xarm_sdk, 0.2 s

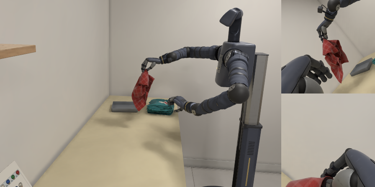R 619 -116 411, 56 10 -82, 81 15 57, 0, tips 15 40 125, 22 51 126, 7 52 127, -13 47 121, -27 49 109. L 398 135 231, 49 -58 -64, -42 49 -76, 34, tips 15 -22 124, 21 -71 125, 4 -71 125, -12 -71 121, -27 -73 109. Base. Camera 434 1784 726, 10 -96 -24, -99 -11 3
right.set_servo_cartesian([619.2, -115.6, 411.4, 145.2, 0.0, 100.5])
right.set_gripper_position(0)
right.move_thumb(15.5, 39.9, 125.3)
right.move_index(21.7, 50.7, 125.8)
right.move_middle(6.5, 52.5, 127.1)
right.move_ring(-12.7, 46.9, 121.4)
right.move_little(-27.1, 48.9, 109.0)
left.set_servo_cartesian([398.0, 134.9, 231.3, -130.2, -0.3, -139.7])
left.set_gripper_position(297)
left.move_thumb(15.3, -22.4, 124.4)
left.move_index(20.9, -70.9, 125.2)
left.move_middle(4.0, -71.1, 125.0)
left.move_ring(-12.2, -71.1, 121.3)
left.move_little(-27.1, -73.2, 108.8)
base.move(0.0, 0.0, 0.0)

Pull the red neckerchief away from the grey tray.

right.set_servo_cartesian([617.6, -115.5, 412.3, 145.1, 0.0, 100.5])
right.set_gripper_position(2)
right.move_thumb(19.0, 73.7, 108.9)
right.move_index(18.9, 31.8, 117.0)
right.move_middle(4.5, 39.5, 120.8)
right.move_ring(-12.7, 47.6, 121.4)
right.move_little(-27.2, 48.8, 109.0)
left.set_servo_cartesian([396.7, 134.9, 231.9, -130.1, -0.2, -139.7])
left.move_thumb(15.4, -22.4, 124.4)
left.move_index(20.8, -71.0, 125.1)
left.move_little(-27.1, -73.4, 108.8)
base.move(41.8, 0.0, 0.0)
